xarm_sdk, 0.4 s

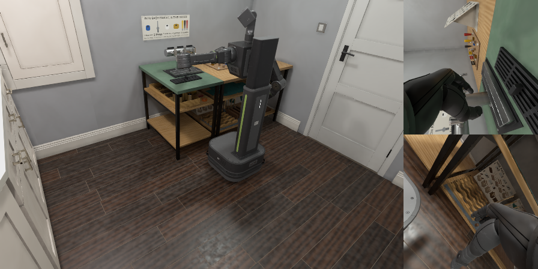R 162 -301 421, -7 -18 -98, 99 13 -10, 81, tips 13 -10 103, 18 89 104, 3 90 105, -11 90 102, -24 88 86. L 494 253 902, 78 2 -62, -17 97 -18, 18, tips 13 -18 104, 13 -61 105, 5 -37 63, -8 -34 56, -18 -32 50. Base. Camera -1212 1356 1515, 66 -51 -55, -58 -81 5
right.set_servo_cartesian([162.3, -301.1, 421.5, -174.4, 9.9, 98.4])
right.set_gripper_position(850)
right.move_thumb(12.6, -10.4, 103.3)
right.move_index(17.7, 89.0, 104.2)
right.move_middle(3.4, 89.7, 105.3)
right.move_ring(-10.5, 90.0, 102.2)
right.move_little(-23.6, 87.9, 85.7)
left.set_servo_cartesian([494.5, 253.3, 901.8, -164.0, 49.7, -157.7])
left.set_gripper_position(192)
left.move_thumb(12.7, -17.9, 104.2)
left.move_index(13.0, -60.8, 105.4)
left.move_middle(5.2, -36.6, 62.7)
left.move_ring(-8.3, -33.8, 55.9)
left.move_little(-18.3, -32.5, 50.5)
base.move(0.0, 0.0, 0.0)

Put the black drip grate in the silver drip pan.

right.set_servo_cartesian([162.6, -301.0, 421.3, -174.4, 9.8, 98.4])
right.move_thumb(12.5, -10.3, 103.3)
right.move_index(17.8, 89.0, 104.3)
right.move_middle(3.3, 89.6, 105.3)
right.move_ring(-10.6, 89.9, 102.2)
right.move_little(-23.7, 87.8, 85.8)
left.set_servo_cartesian([514.4, 226.4, 836.7, -177.3, 55.6, -176.8])
left.set_gripper_position(196)
left.move_thumb(12.7, -16.9, 104.4)
left.move_index(12.9, -61.1, 105.4)
left.move_middle(5.1, -36.6, 62.9)
left.move_little(-18.2, -32.5, 50.6)
base.move(0.0, 0.2, 0.0)
